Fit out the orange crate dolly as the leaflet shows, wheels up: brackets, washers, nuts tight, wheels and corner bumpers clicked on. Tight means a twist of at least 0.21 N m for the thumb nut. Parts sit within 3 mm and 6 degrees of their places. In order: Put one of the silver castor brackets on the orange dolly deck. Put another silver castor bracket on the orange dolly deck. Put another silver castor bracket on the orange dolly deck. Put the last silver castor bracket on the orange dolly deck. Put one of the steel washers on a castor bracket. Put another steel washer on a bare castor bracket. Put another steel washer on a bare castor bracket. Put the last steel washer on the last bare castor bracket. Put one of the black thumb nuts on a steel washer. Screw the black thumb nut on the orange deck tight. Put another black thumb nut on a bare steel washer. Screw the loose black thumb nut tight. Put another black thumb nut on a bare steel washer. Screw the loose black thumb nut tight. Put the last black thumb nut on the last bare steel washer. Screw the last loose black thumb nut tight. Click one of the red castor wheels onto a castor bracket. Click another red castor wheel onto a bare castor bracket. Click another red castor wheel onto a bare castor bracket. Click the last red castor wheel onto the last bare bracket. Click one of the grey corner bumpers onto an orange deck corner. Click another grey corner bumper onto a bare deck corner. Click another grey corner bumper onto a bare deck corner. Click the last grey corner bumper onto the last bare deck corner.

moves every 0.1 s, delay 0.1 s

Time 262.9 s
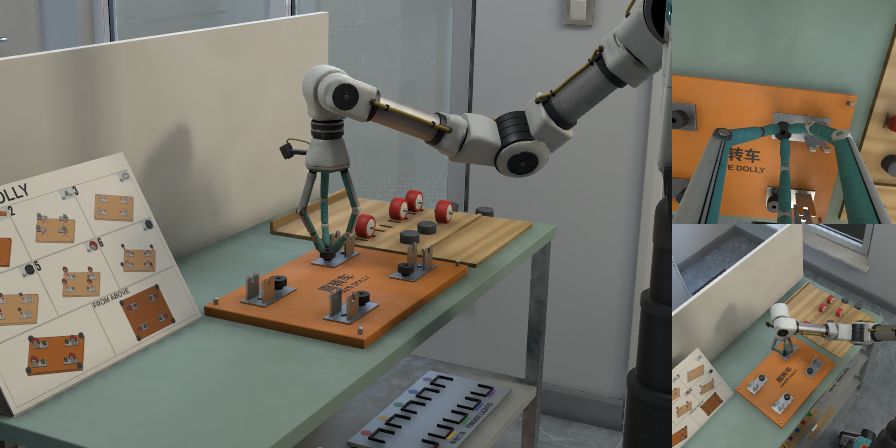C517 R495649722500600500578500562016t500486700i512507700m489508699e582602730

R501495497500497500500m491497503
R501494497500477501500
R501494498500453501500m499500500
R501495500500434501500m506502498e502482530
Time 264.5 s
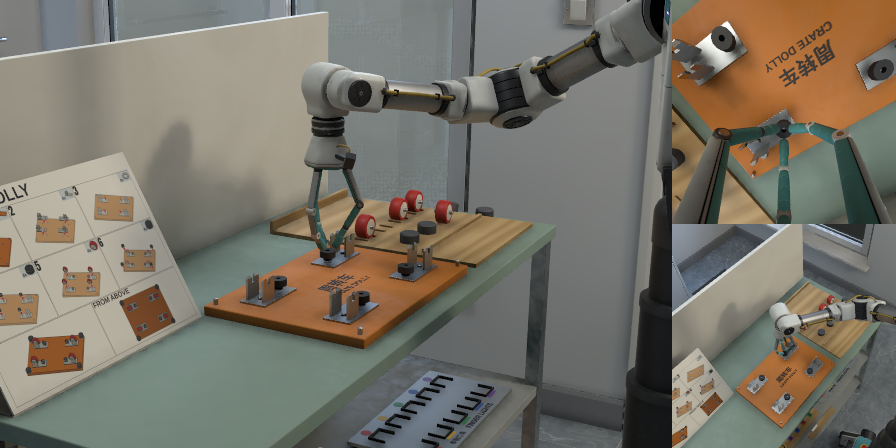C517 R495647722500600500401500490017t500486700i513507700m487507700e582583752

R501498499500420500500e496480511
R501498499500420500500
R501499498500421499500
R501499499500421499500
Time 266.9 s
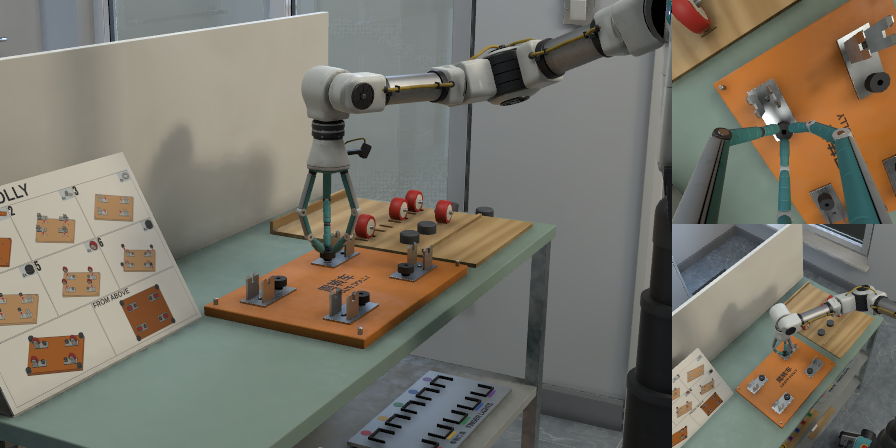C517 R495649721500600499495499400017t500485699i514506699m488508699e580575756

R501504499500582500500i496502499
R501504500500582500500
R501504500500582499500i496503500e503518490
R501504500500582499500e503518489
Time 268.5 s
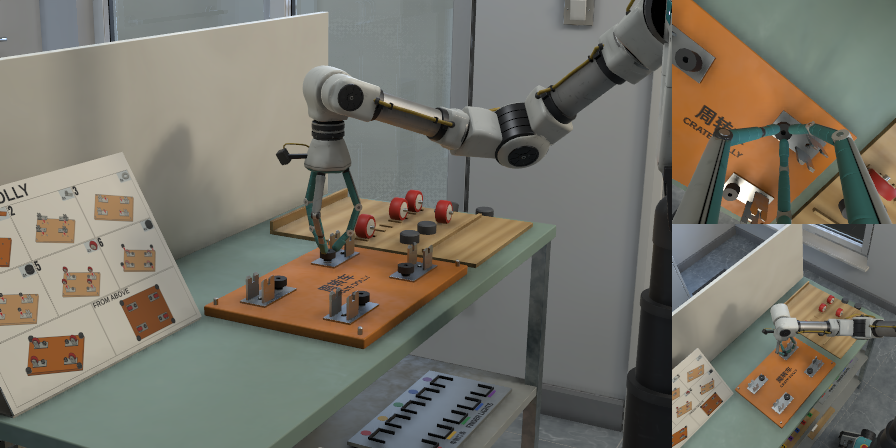C517 R495649722499600500543500590016t500486700i512508700m487508700e583600734

Ri499499500
Rm502497500
R501505498500506500500
Rt500499500m502496500
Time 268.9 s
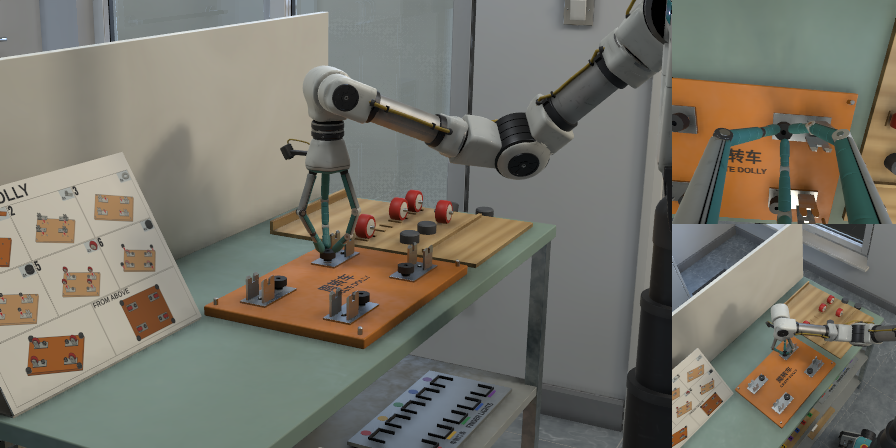C517 R495649722500600500580500559016t500486699i513507700m487509700e582603729

hold
hold
R501499498m502496500
R501495498500497500500m502495500
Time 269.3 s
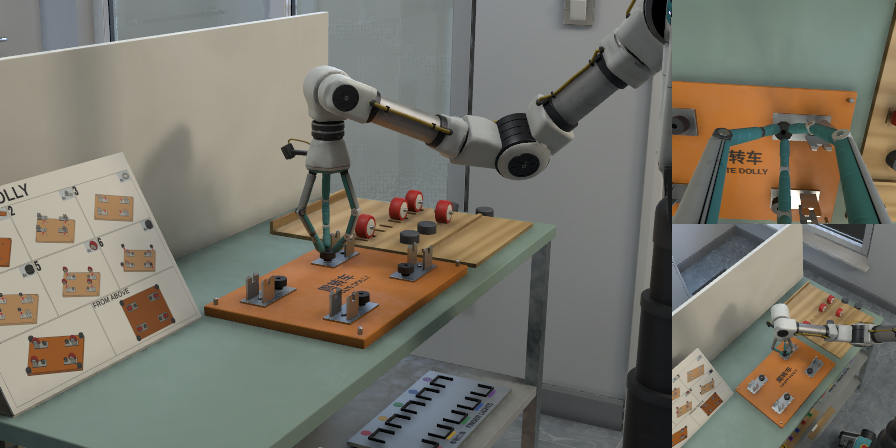C517 R495649722500600500581500558016t500486699i513507700m487509700e582603728

R501494498500476500500
R501494499500453500500i498499499m501495499
R501495499500434500500e502482530
R501497499500425500500i501500500m500502500e502479533
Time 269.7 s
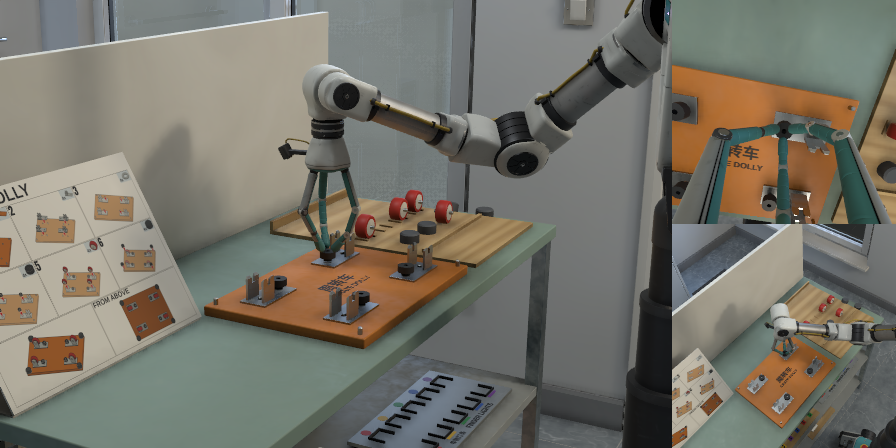C517 R495648721500600500568500574014t500486699i511507700m488504700e583602731

R501498499500422500500m499503500
R501499499499421500500m499503500
R501499499499420500500
R501499500499420500500
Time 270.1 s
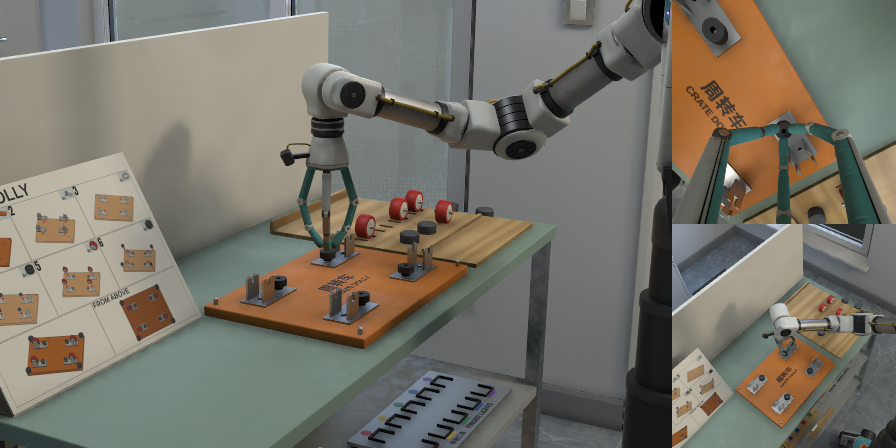C517 R495648721500600501491499600015t500486699i512507699m488506699e583595740

R501499499500420500500
R501498499500420500500e499477522
R501498499500420500500
R501499500500420500500
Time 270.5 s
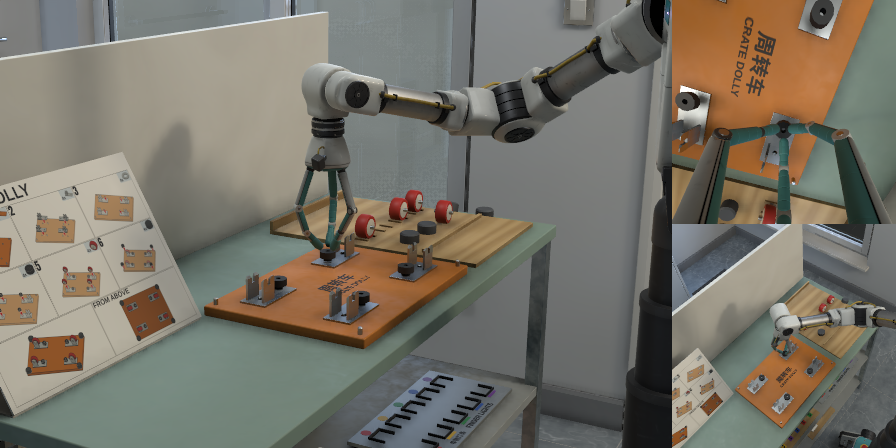C517 R495648721500600500417499556015t500486699i512507699m488507699e582589747

R501499499499419500500
R501499499500419499500
R501498498500419499500
R501498499500420500500
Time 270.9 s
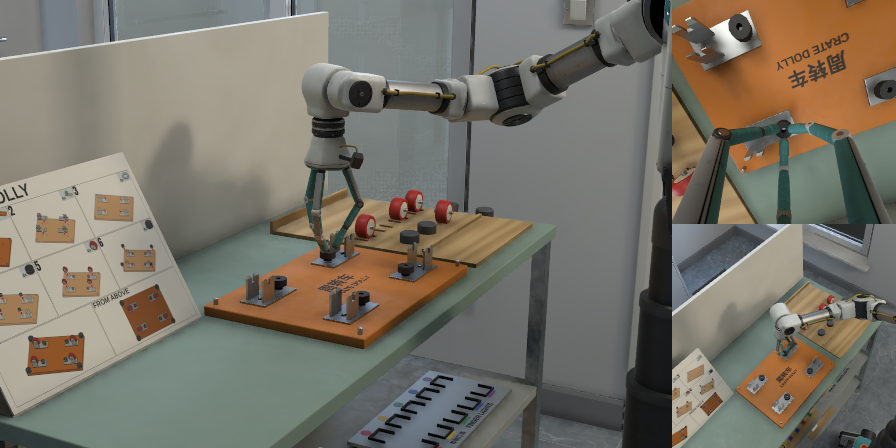C517 R495648722500600500404500471015t500486699i512507699m488507699e582582753

R501498499500420500500
R501499499500420500500
R501498499500420500500e497481509
R501499499500420500500
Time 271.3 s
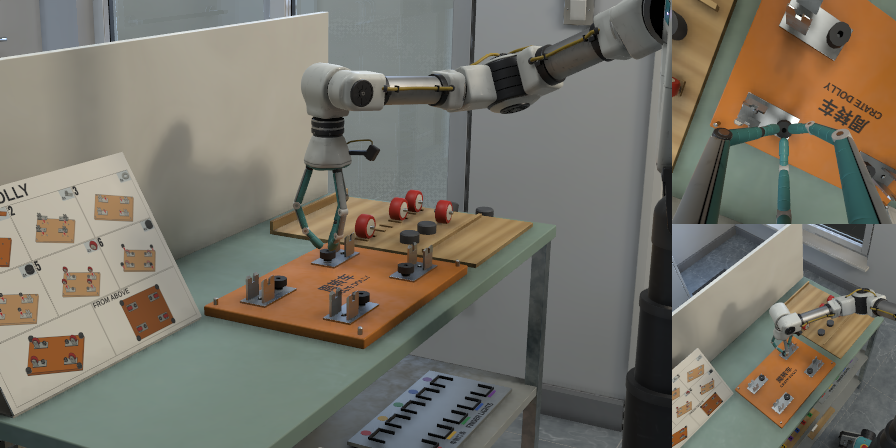C517 R495648722500600500461500408015t500486699i512507699m488507699e581577755

R501498499500420500500
R501499499500420500500
R501499499500419500500
R500499499500419500500
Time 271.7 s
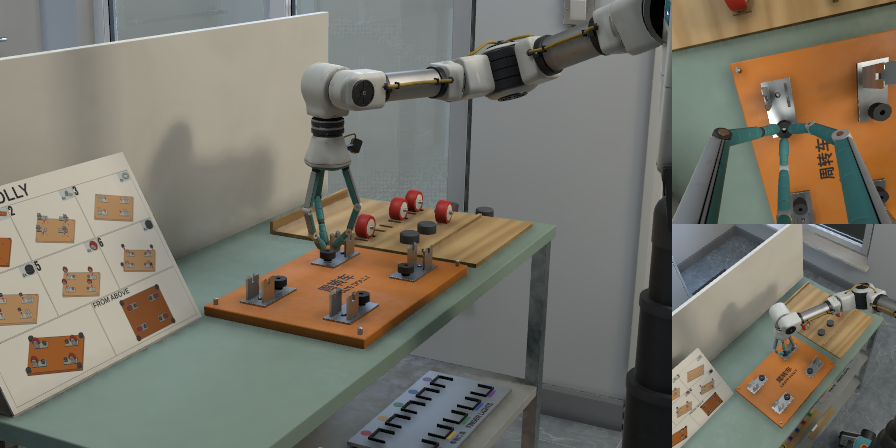C517 R495648722500600500546500411015t500486699i512507699m488507699e580572758

R501499499500419500500
R501499499500424500500
R501504498500444500500
R501509498500472500500
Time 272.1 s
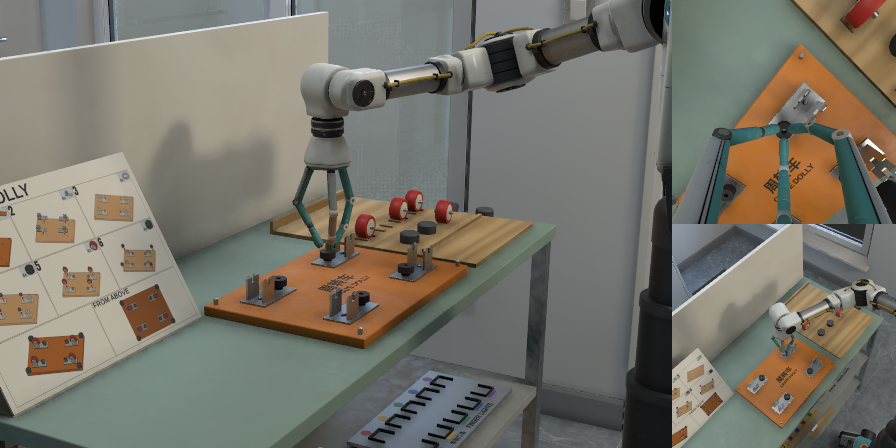C517 R495648722500600500598500479015t500486699i512507699m488507699e579568759

R500508498500511500500e500503498
R500506499500544500500
R501506499500566500500
R501505499500576500500m499499501
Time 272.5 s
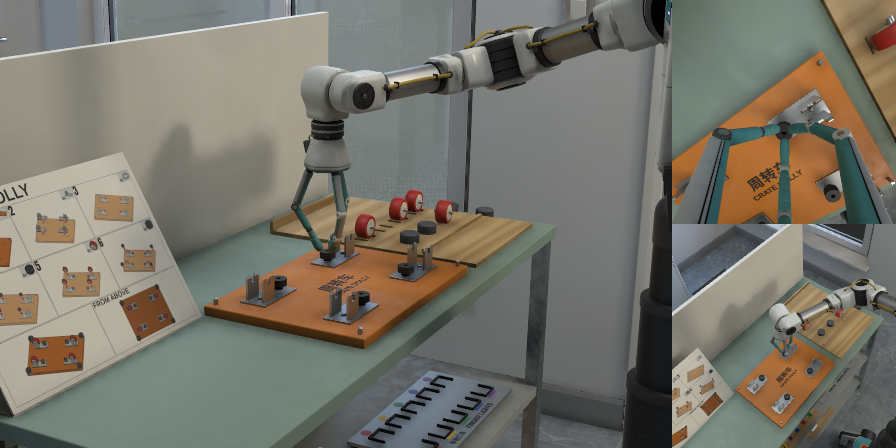C517 R495649722500600500599500487016t500486699i513507699m489508699e579568759

R501505498500580500500m498498501
R501505499500582500500i499501501
R501505499500582500500m497498501
R501505499500582500500e504517494
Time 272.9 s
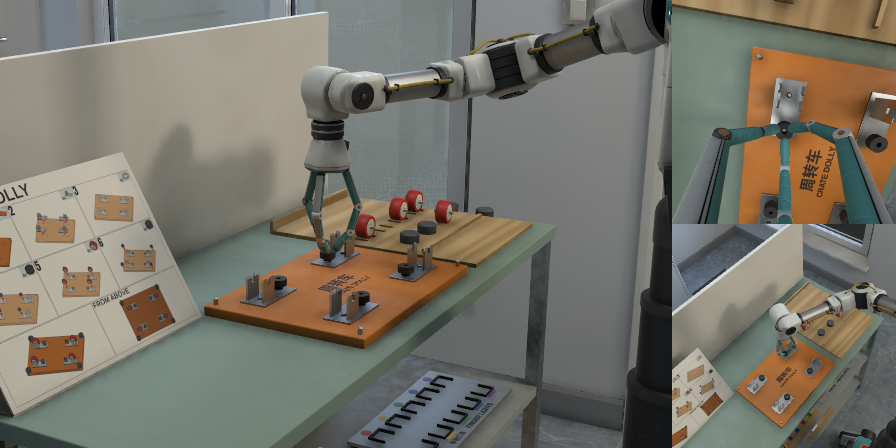C517 R495649721500600500557500418015t500486699i514506699m489508699e580572757

R501505499500582500500i498502501m496498501e504515495
R500505499501582500500
R500505499501582500500m496499502
R501505500500582500500i498503502m496500502
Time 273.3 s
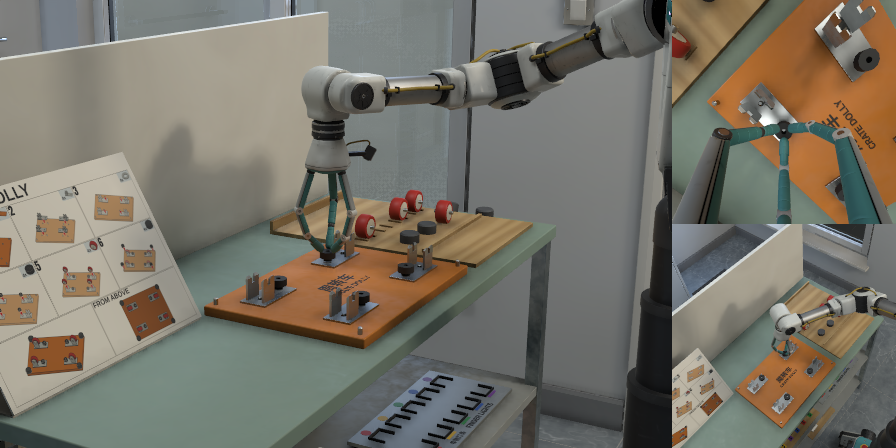C517 R495649721500600499472499404015t500486699i513506699m489506699e581577755

R501505500500583500500
R501506500500583499500t500501500m495501502
R501506500500582499500m495502502
R502506500500582499500i502503502e504520486
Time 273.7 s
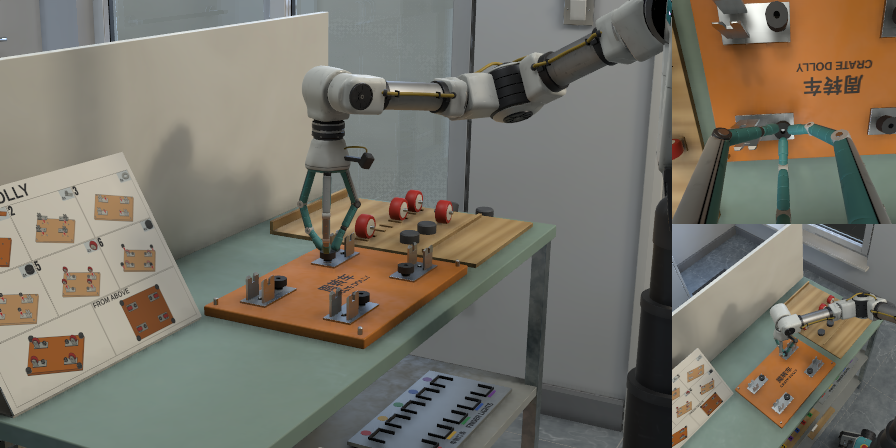C517 R495649721499600499408499461014t500484700i510507699m488505699e582583752

R502506500501582499500t500502499m495503502e504520486
R502506500500582499500i503503502
R502506499500582499500t500502499i504503501m495503502
R502506499500582499500i505503502
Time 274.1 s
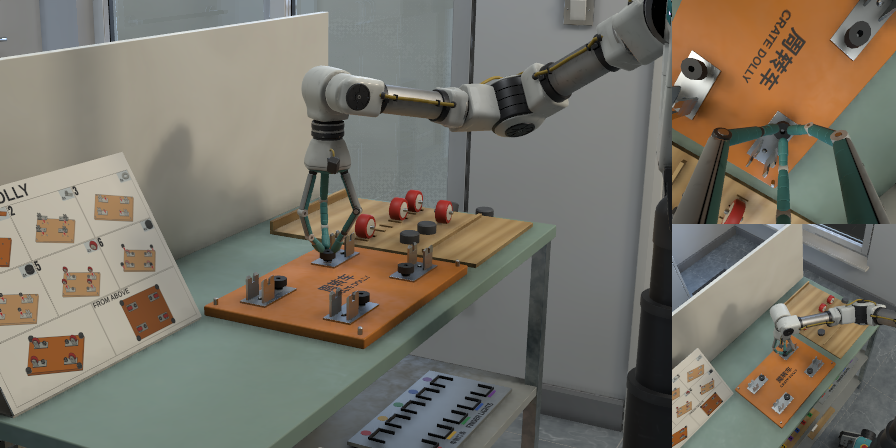C517 R495649721499600500411500546014t500485700i510507699m488506699e582589748

R502506499500582499500m496503502
R502506499500582499500i506503502e503523475
R503506499500583499500t500499501e502522474
R503506499500583499500i506504502e502521472
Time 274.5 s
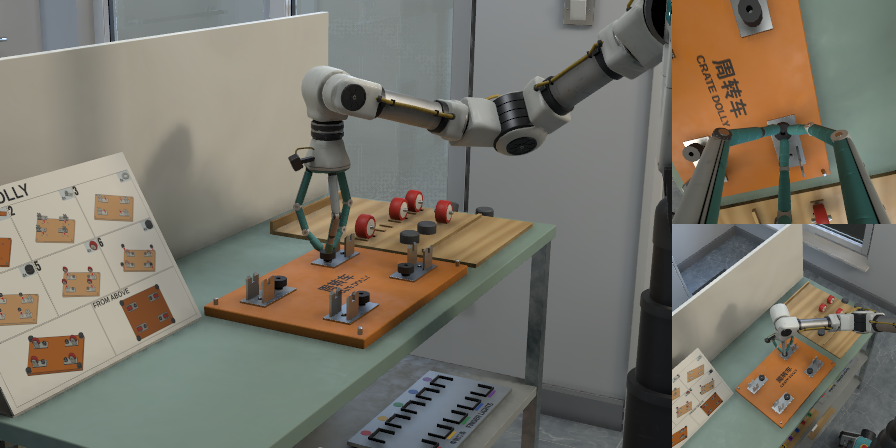C517 R495649721499600500480500598014t500486699i510507699m487508699e583596740

R503506499500582500500i506504502m495500502
R502506499500578500500
R503506499500558499500m495499503
Ri506503502m494498503
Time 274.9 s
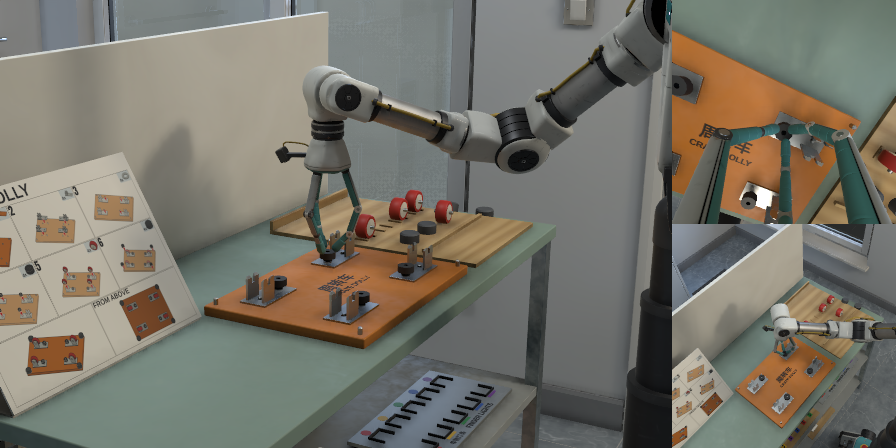C517 R495649722499600500569501572016t500485700i511508699m488510699e583603729

Ri506503502
Rm493497502
Ri501500500
Ri497498499
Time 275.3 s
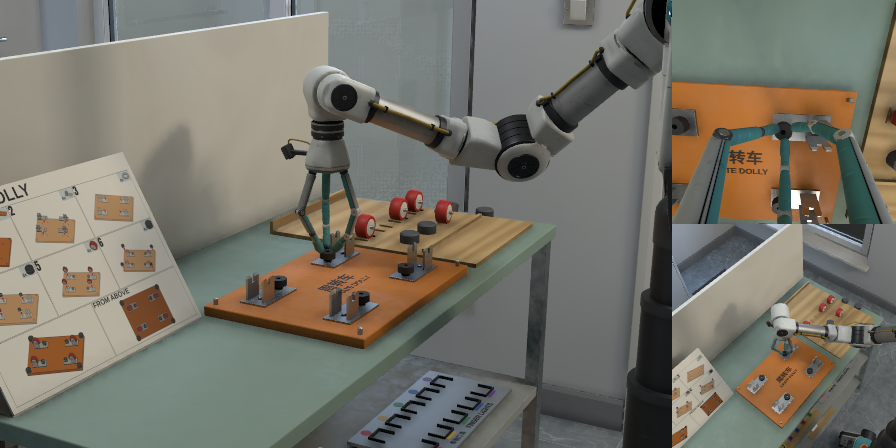C517 R495649722500600500582500557019t500485700i517510701m489508699e582603727

R501505497i496497499m493498503
R501500497i497498499
R501495497501497500500
R501495497500477500500m492498502e501494514
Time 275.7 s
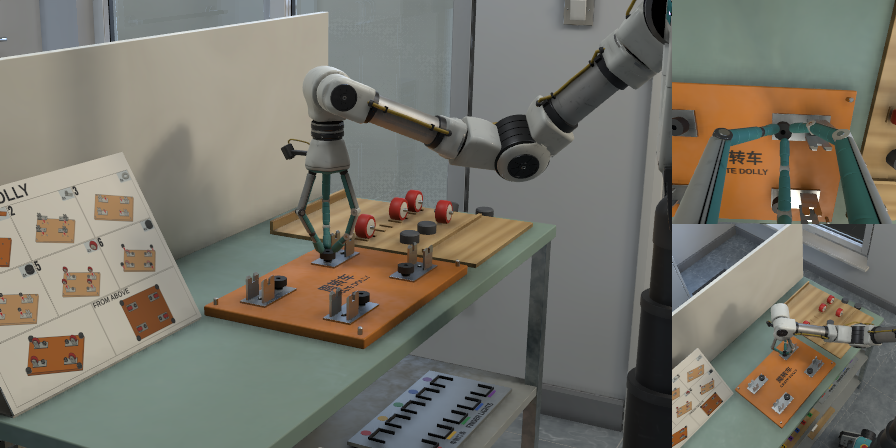C517 R495649722500600500582500557016t500485700i513508700m488508699e582603727

R501495498500453501500e503488525
R502496500500434501500m502501499e503483532
R502497500500425501500m506501499e503480533
R502499499500422500500m506501499
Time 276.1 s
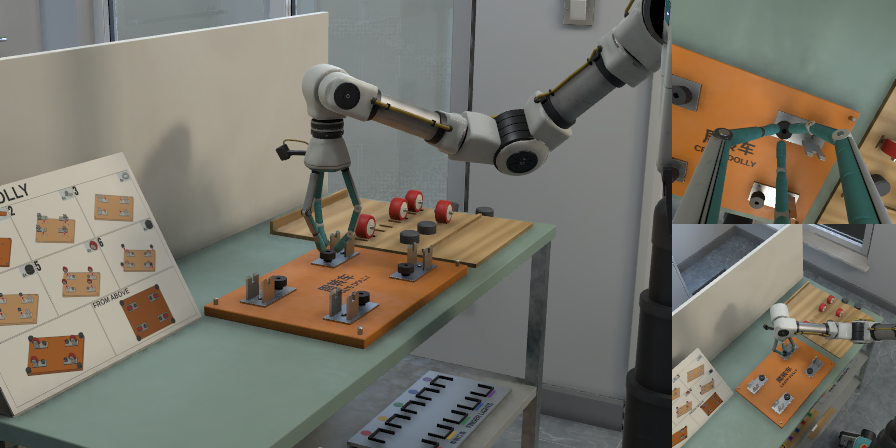C517 R495648721500600500554500584020t500485700i513507700m482506701e583601733

R501499499500421500500m503500499
R501499499500420500500
R501498499499420500500
R501499499499420499500e498477523
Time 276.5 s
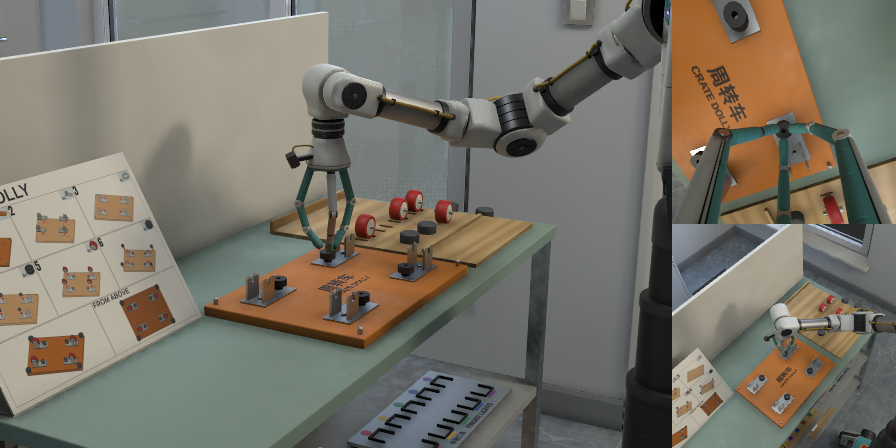C517 R495648722500600501470499596016t500485700i513507700m487507700e583594742

R501498499500420499500
R501499499500420500500
R501499499500420500500
R501499499499420500500
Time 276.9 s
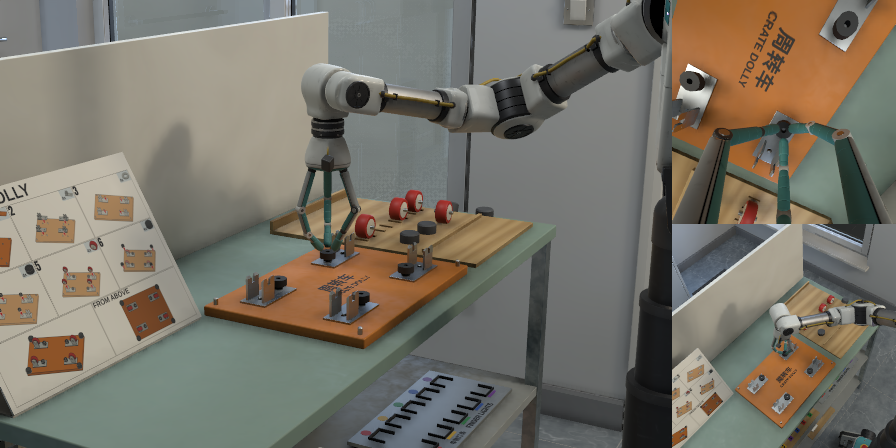C517 R495648722500600500407500538016t500485700i513507700m487507700e582588749

R501499499500420500500
R500498499500420500500
R501498499500420500500e496479512
R501498499500420500500
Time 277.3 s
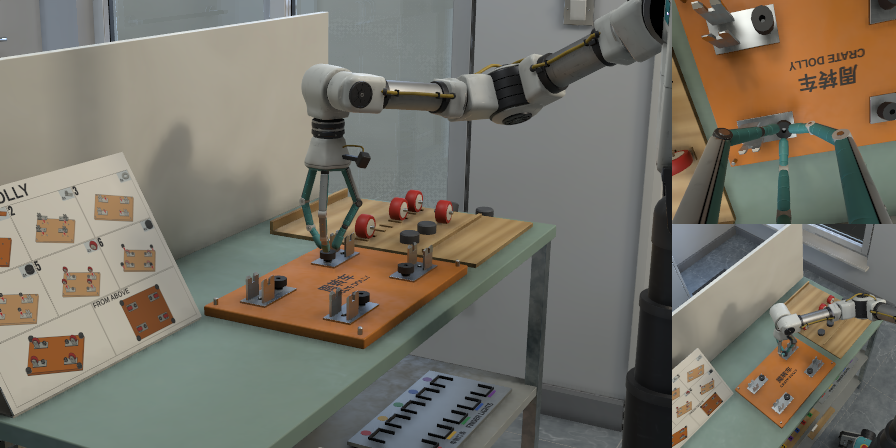C517 R495648722500600500412500453016t500485700i513507700m487507700e582582753

R501498499500420500500
R501499499500420500500
R501499499500419500500
R500498499500419500500
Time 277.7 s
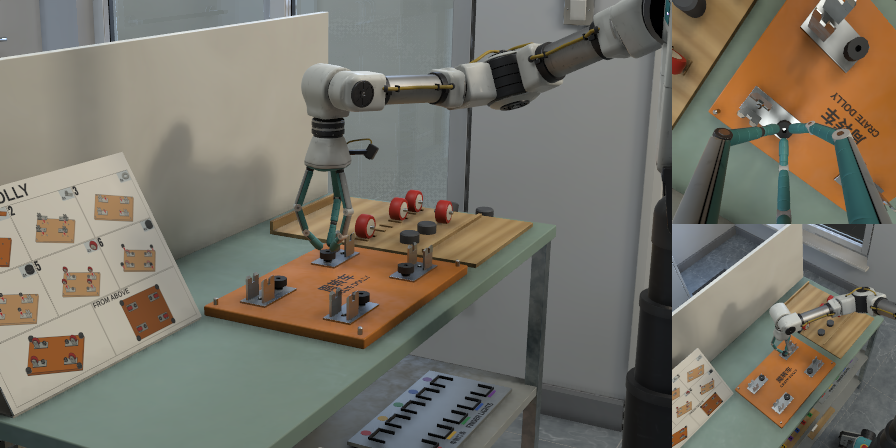C517 R495648722500600500480500402016t500485700i513507700m487507700e581576756

R501499498500420500500
R501498499500420500500
R501499499500420500500
R500498499500420500500e497484505
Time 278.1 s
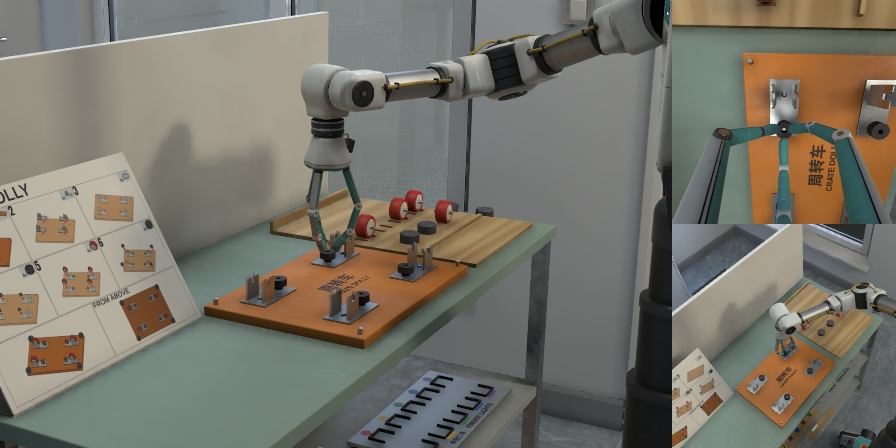C517 R495648721500600500563500423016t500485700i513507700m487507700e580572758

R501500499500424500500
R501504499500444500500
R501509498500472500500
R501508498500511500500
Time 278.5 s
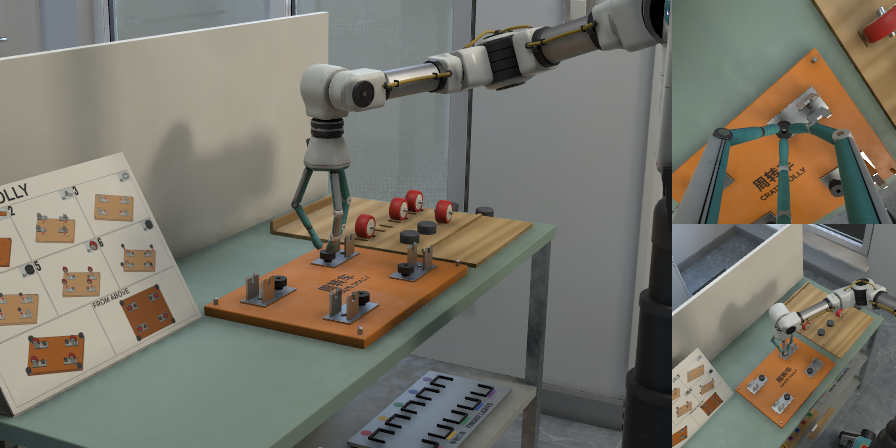C517 R495648722501600500600499493016t500485700i513507700m487507700e579567759

R501506499500543500500
R501505499500565500500
R501505499501576500500i498500500m499500501
R501505499501580500500
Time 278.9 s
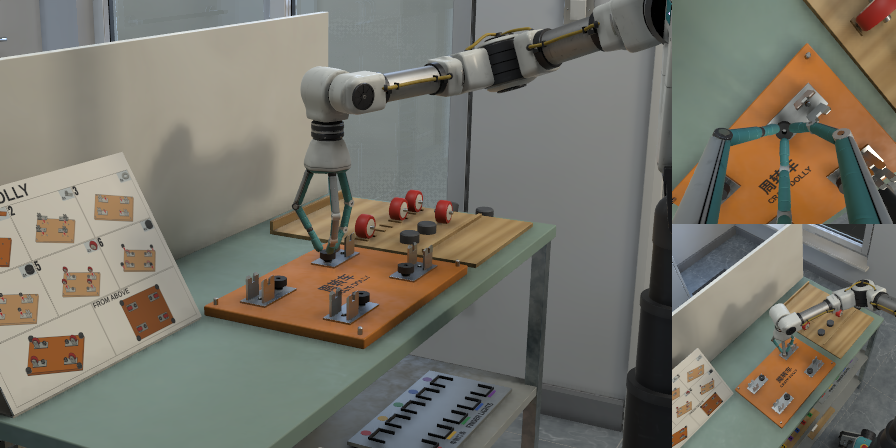C517 R495649721500600499594500467017t500485700i514507700m489508699e579569758

R501505499501581500500m498499501e503514495
R501505499500581500500t500500499i496500499
R501505499500581500500m497499502
R501505499500582500500
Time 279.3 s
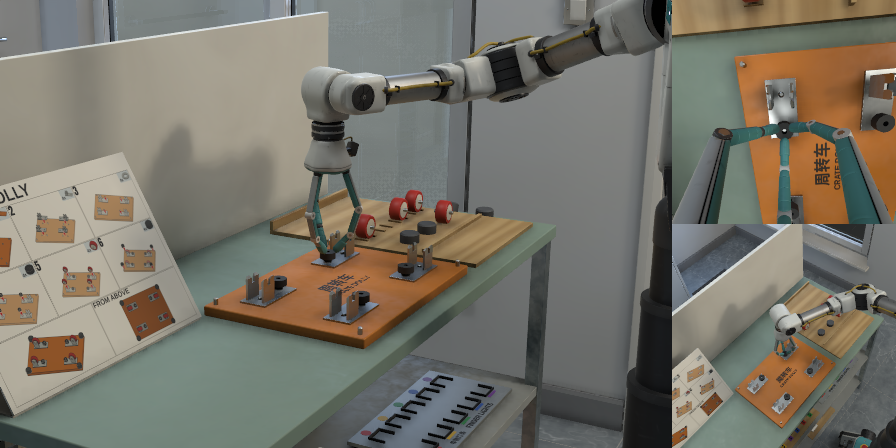C517 R495649721500600500536500407017t500485700i515507700m489507699e580573757

R501505500500582499500
R501505500500582499500t500500501i495501500m496501503
R501505500500582499500i494501500
R502505500500582499500m495502503
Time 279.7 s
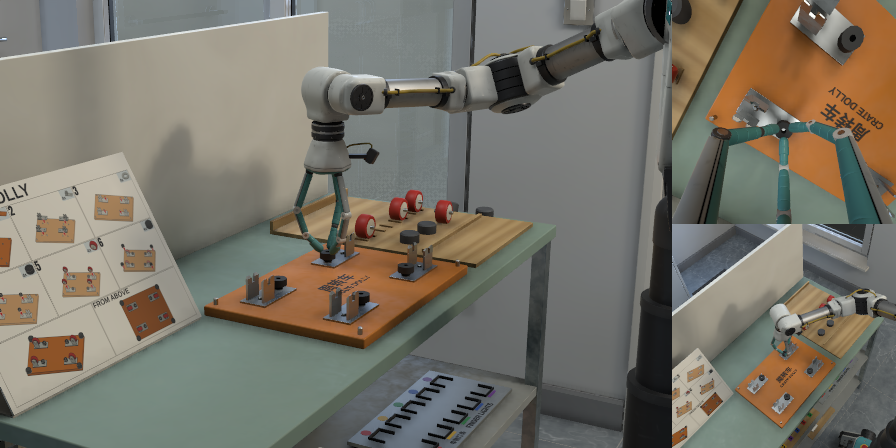C517 R495649721499600499451499413016t500485699i514507700m489506698e581579754

R502506499500581499500t500501500i494501499e504519489
R502506499500581499500
R502506499500581499500m495503503
R502506499500582499500m495504503
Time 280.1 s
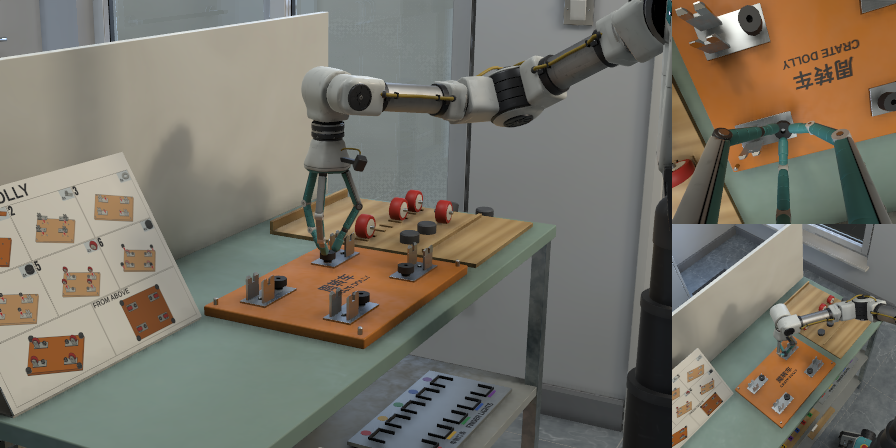C517 R495649721499600500402499482016t500485700i513508700m489505699e582584751

R502505499500578499500t500500499i498501498m493505502
R502501499500558500500t500494499i503503498m487508502
R502496499t500493499i505504499m486509502
R503495500t500495500i507502501m486508503
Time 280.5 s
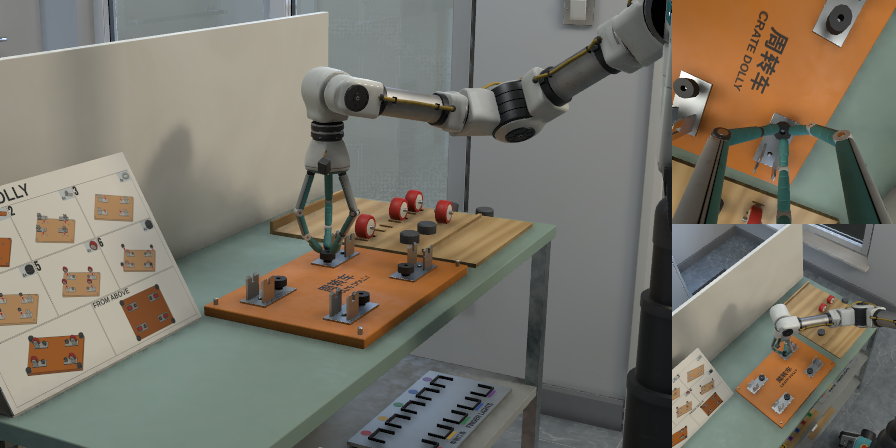C517 R495649721499600500419500559018t500483699i511509698m487508699e582590746

R502494500500506500500m498501500
Ri503499501m501499500
Rm504498499
Rm504498499
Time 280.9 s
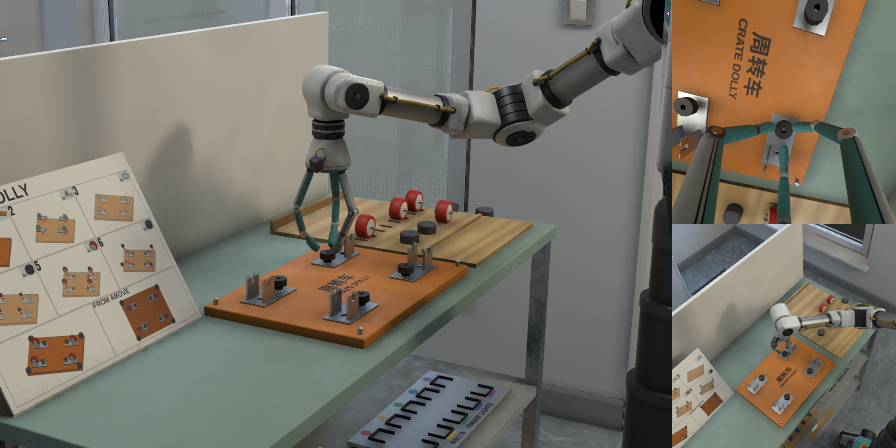C517 R495649722500600500428500569034t500478699i518511699m477513701e583591746

Rm503498499
R501498498500498500500t500497500i503502500m499501499
R501498498500488500500m498501500
R500498498500475500500t500497500
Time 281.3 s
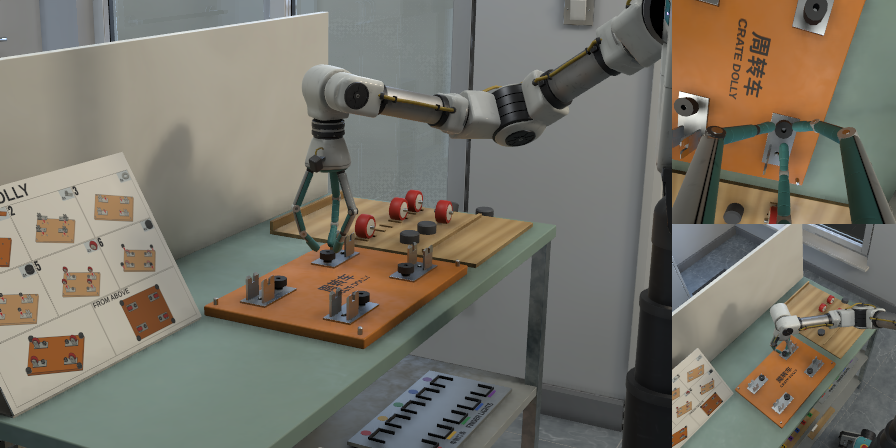C517 R495648722500600500428500569032t500477699i519511700m480511699e583591746

R500498499500458500500
R501499499500444500500e498482515
R501499499500435500500
R501499500500430500500
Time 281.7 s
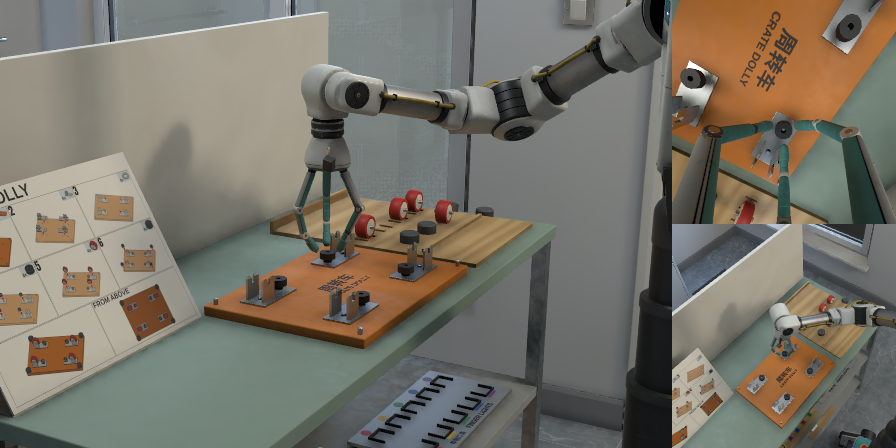C517 R495648721500600500407500537037t500474699i522513700m478512700e582588748

R501499499500428500500
R501498499500427500500
R501498498500427500500
R501498499500427500500
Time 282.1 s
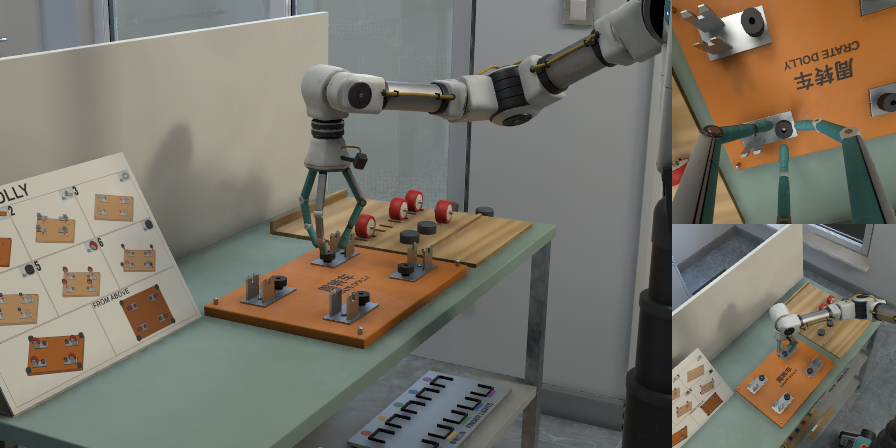C517 R495648722500600500408500461037t500474699i522513700m478512700e582582752

R501499499500427500500
R501499499500427500500
R501498499500427500500
R501498499500427500500e497483508
